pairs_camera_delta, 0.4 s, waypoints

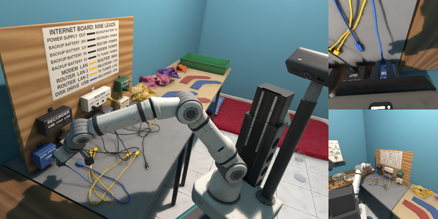R -405 207 868, -57 60 57, -41 40 -82, 15. Base. Camera 1457, 10 -88 -47

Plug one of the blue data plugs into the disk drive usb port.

position x=-26 y=+6 z=+12 rotation rx=+0.0 ry=-0.2 rz=+0.1 grip=-15 | base forward=+0 left=+0 turn_left=+0.0
